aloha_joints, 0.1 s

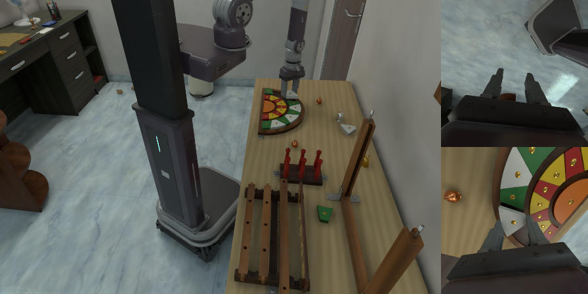R joints 18 51 33 96 6 -1 -85, 361 -287 56, 0 0 -100, -87 49 0, 48. L joints 65 25 40 124 0 -10 65, 151 384 151, 0 0 -100, -76 -65 0, 47. Torso joints 808. Base. Camera -761 -763 745, 60 48 -65, 59 -80 -4
[1.138, 0.443, 0.703, 2.170, -0.003, -0.176, 1.137, 0.50, 0.318, 0.893, 0.583, 1.679, 0.107, -0.013, -1.485, 0.51, 0.808, 0.000, 0.000, 0.000]

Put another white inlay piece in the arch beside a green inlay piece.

[1.138, 0.444, 0.703, 2.170, -0.003, -0.175, 1.137, 0.50, 0.318, 0.915, 0.559, 1.688, 0.096, -0.021, -1.472, 0.46, 0.808, 0.000, 0.000, 0.000]
